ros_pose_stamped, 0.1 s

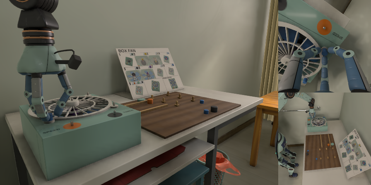R 437 425 119, 0 0 -100, 2 100 0, 24, tips 0 -20 146, 17 10 146, -18 10 147. Base. Camera -21 526 255, 76 -62 -22, -63 -77 -2
pose: {position: {x: 0.4367, y: 0.4245, z: 0.1186}, orientation: {x: -0.008, y: -1.000, z: -0.002, w: 0.002}}
gripper: {position: 0.0237}
thumb: {thumb_x: 0.0000, thumb_y: -0.0196, thumb_z: 0.1462}
index: {index_x: 0.0169, index_y: 0.0095, index_z: 0.1461}
middle: {middle_x: -0.0176, middle_y: 0.0104, middle_z: 0.1469}
base: {forward: 0.0000, left: 0.0000, turn_left: 0.000}

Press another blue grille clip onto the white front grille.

pose: {position: {x: 0.4367, y: 0.4245, z: 0.1184}, orientation: {x: -0.008, y: -1.000, z: -0.002, w: 0.002}}
gripper: {position: 0.0247}
thumb: {thumb_x: 0.0000, thumb_y: -0.0203, thumb_z: 0.1462}
index: {index_x: 0.0168, index_y: 0.0095, index_z: 0.1461}
middle: {middle_x: -0.0174, middle_y: 0.0104, middle_z: 0.1469}
base: {forward: 0.0001, left: 0.0001, turn_left: 0.000}
